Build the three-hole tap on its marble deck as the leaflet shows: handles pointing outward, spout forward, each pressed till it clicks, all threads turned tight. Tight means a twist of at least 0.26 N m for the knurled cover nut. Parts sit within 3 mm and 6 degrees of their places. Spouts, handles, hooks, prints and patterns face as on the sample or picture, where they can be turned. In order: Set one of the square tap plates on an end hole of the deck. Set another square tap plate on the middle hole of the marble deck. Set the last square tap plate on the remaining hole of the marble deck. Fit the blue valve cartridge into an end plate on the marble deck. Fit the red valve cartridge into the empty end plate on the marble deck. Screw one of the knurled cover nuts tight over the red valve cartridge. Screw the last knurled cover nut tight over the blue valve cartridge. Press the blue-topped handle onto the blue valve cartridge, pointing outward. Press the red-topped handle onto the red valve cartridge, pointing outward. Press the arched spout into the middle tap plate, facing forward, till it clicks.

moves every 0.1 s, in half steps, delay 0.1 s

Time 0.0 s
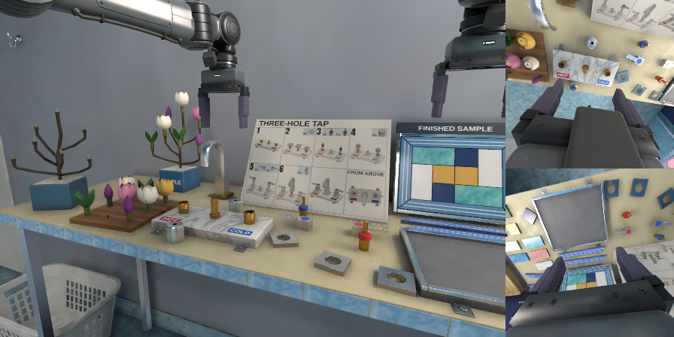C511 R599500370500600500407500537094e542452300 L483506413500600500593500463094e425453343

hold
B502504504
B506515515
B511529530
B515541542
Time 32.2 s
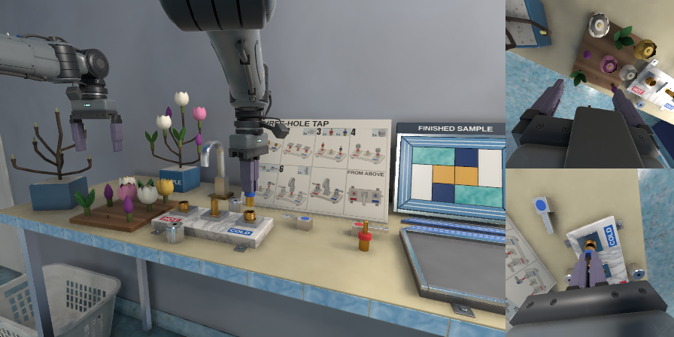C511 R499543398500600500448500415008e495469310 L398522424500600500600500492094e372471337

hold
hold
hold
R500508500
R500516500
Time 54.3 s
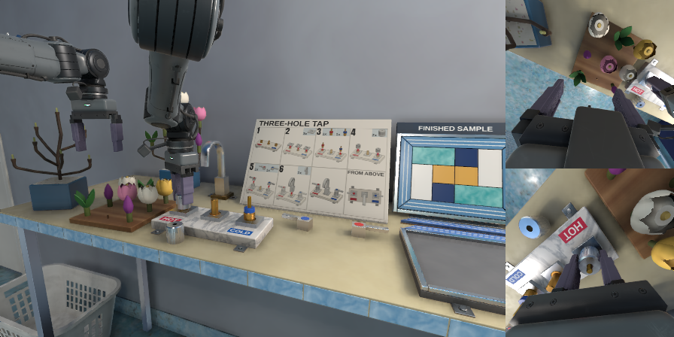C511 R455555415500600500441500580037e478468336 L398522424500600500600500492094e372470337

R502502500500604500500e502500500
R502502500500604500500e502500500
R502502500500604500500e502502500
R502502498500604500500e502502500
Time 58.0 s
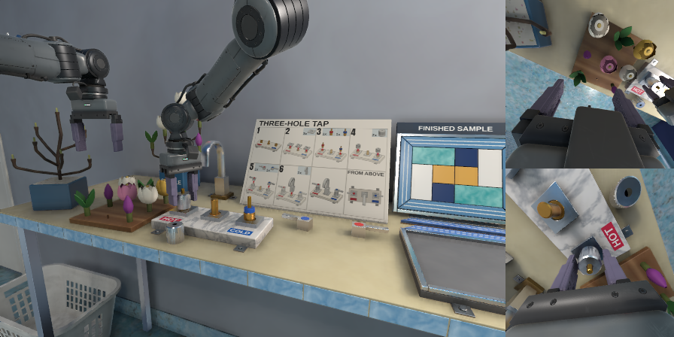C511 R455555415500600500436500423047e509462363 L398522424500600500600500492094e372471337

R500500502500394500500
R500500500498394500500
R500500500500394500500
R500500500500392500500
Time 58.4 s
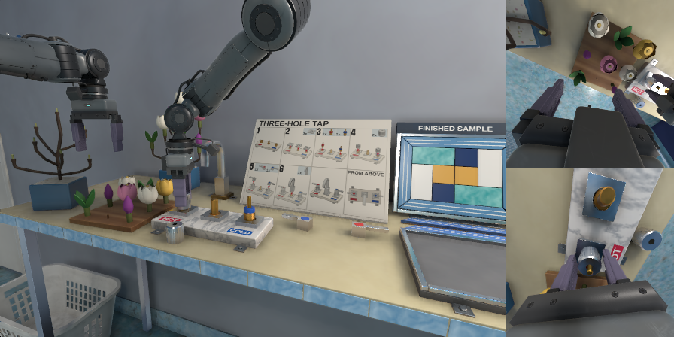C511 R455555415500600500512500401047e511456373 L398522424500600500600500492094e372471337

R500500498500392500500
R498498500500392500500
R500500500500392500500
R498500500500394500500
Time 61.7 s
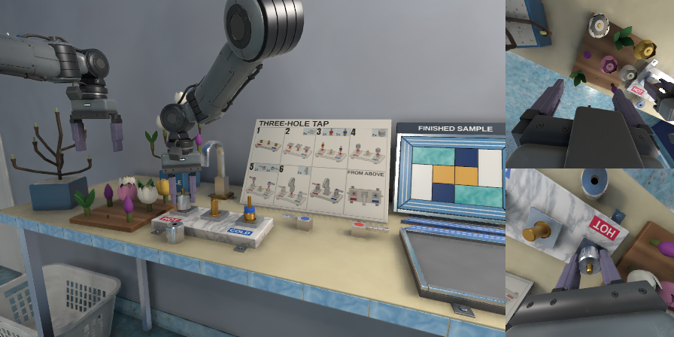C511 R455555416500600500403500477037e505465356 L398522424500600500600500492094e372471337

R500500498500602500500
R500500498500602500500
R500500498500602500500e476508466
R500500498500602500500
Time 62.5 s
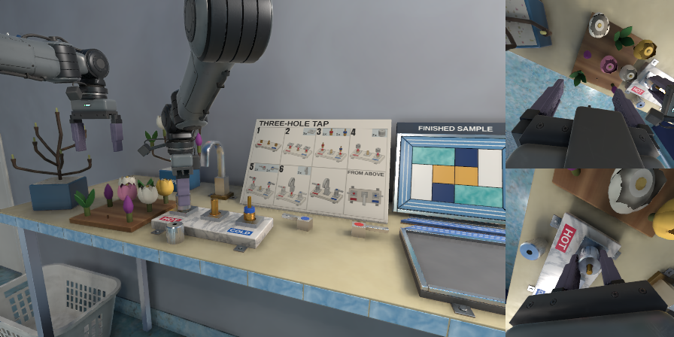C511 R455555416500600500477500597037e494470340 L398522424500600500600500492094e372470337

R500500500500602500500e471500488
R500500500500602500500
R500500500500602500500
R500500500500602500500
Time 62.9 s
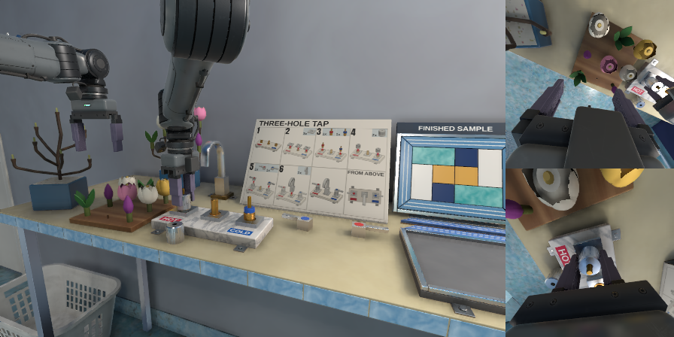C511 R455556415500600500552500585037e487470337 L398522424500600500600500492094e372471337

R500500500500598500500
R500500500500578500500e473496500
R500500500500556500510
R500500500500530500500e496498499
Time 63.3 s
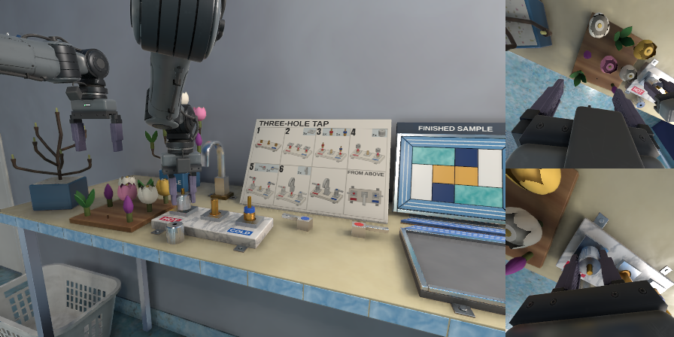C511 R455556415500600500593500536037e479469336 L398522424500600500600500492094e372471337

R500500500500510500500
hold
hold
hold
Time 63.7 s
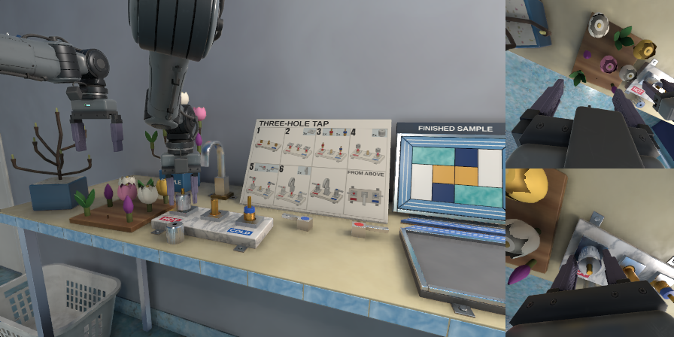C511 R455556415500600500596500527047e478468337 L398522424500600500600500492094e372471337

hold
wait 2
R500500500500476500500
R500500500500448500500
R500500500500424500500
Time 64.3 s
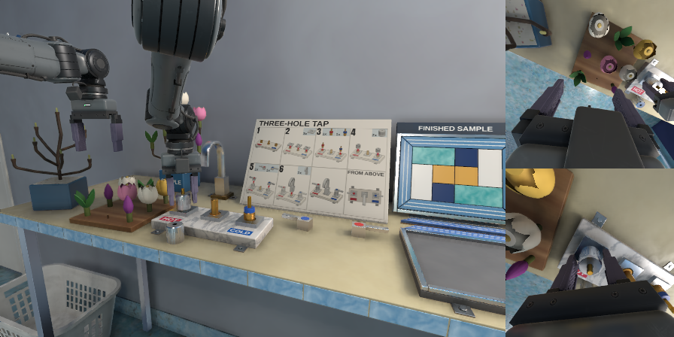C511 R455556415500600500592500539047e479469336 L398522424500600500600500492094e372471337

R500500500500406502500e541506501
R500500500500398502500
R502500500500396500500
R498500500500396500500
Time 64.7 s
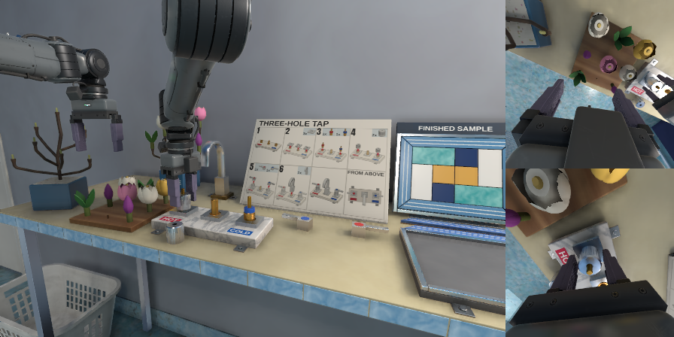C511 R455556415500600500544500590047e487470337 L398522424500600500600500492094e372470337

R500500500500396502500
R500500500500396502500
R500500500500396500500e532496528
R500500502498396500500
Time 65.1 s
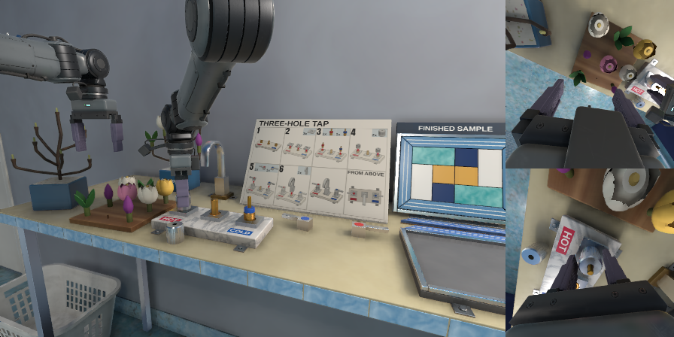C511 R455556415500600501466500594047e494470340 L398522424500600500600500492094e372470337

R502500502498396500500
R498500498500398500500
R500500500500398500500
R500500502498396500500e526486548
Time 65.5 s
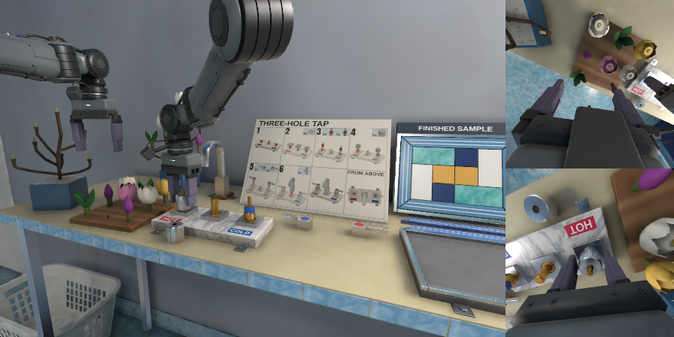C511 R455556415500600501409500541047e500468347 L398522424500600500600500492094e372470337

R500500502498396500500
R500500500498398502500
R500500498498398502500
R500500500500396500500
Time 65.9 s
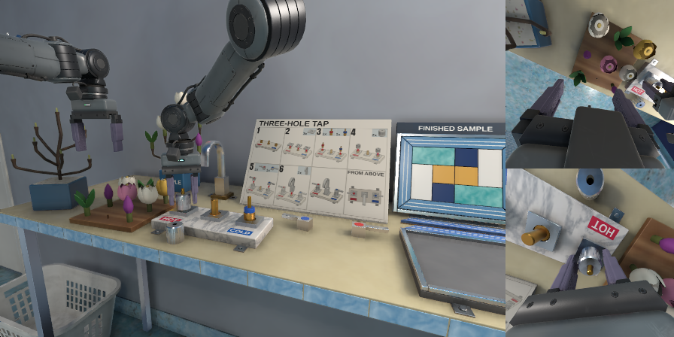C511 R455556415500600500407500463047e506465357 L398522424500600500600500492094e372471337

R500500502500396500500
R500500500500398500500e515470552
R500498500500398500500
R500498500500396500500
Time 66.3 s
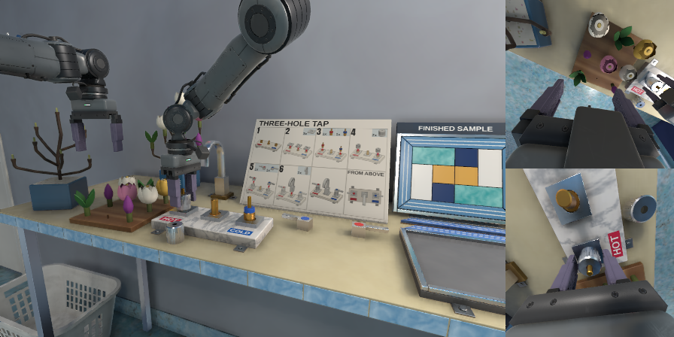C511 R455556415500600500461500408047e510459368 L398522424500600500600500492094e372470337

R500500500500396500500
R500500500500396500500
R500500500500396500500
R498500500500396500500
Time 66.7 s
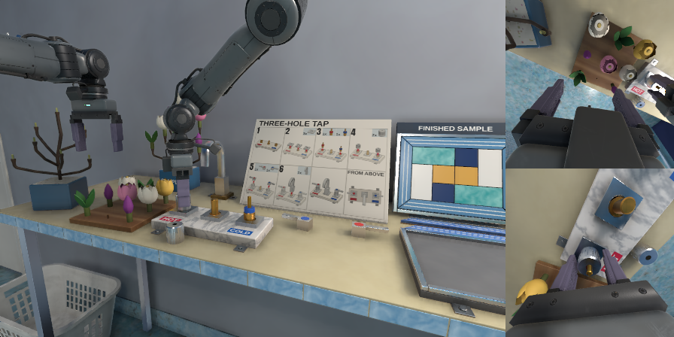C511 R455556415500600500539500408047e512453377 L398522424500600500600500492094e372470337

R498500500500396500500
R500500500500396500500
R500500500500400500500
R500498500500420500500
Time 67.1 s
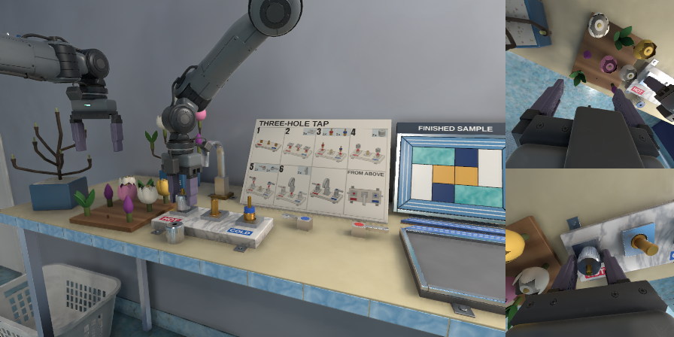C511 R455556415500600500593500463047e511447385 L398522424500600500600500492094e372470337

R498498500500444500479
R498500500500470500500
R500500500500488500500
R500500500
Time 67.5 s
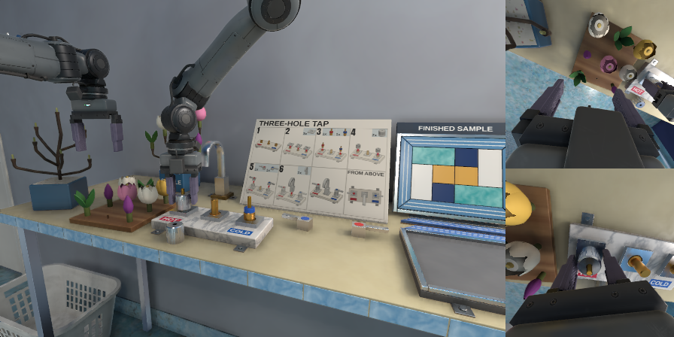C511 R455556415500600500600500499047e510443389 L398522424500600500600500492094e372470337

hold
hold
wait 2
R502500500500526500500
R500500500500554500500
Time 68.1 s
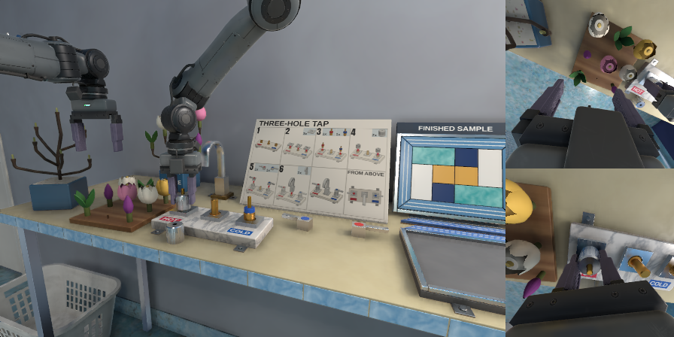C511 R455556415500600500600500500037e510443389 L398522424500600500600500492094e372470337

R500500500500580500500
R500500500498600500500
R502500500498608500500
R502500500500608500500
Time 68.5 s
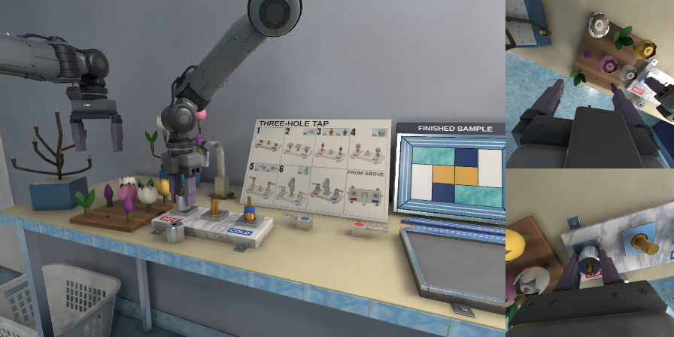C511 R455556415500600500584500445037e511448384 L398522424500600500600500492094e372470337

R502500500500608500500
R502500500500608500500
R502500500500608500500
R502500500500608500500e495526464
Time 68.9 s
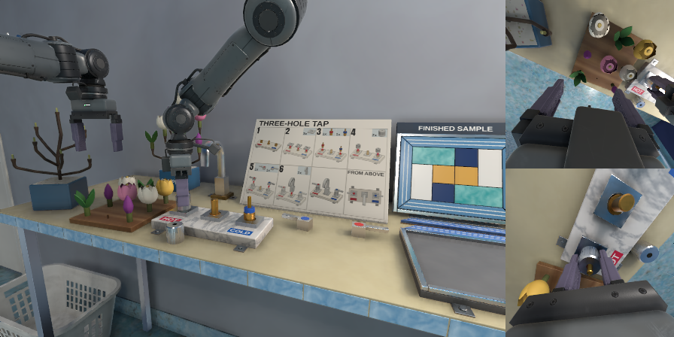C511 R455556416500600500516500401037e511454375 L398522424500600500600500492094e372470337

R502500500500608500500
R502500500500608500500
R502500498500608500500
R502500498500608500500
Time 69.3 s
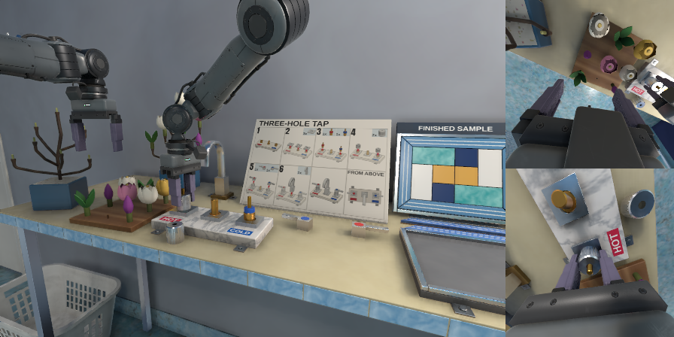C511 R455556416500600500438500421037e509460366 L398522424500600500600500492094e372471337

R502500498500608500500
R502500498500608500500
R500500498500608500500
R500500498500608500500
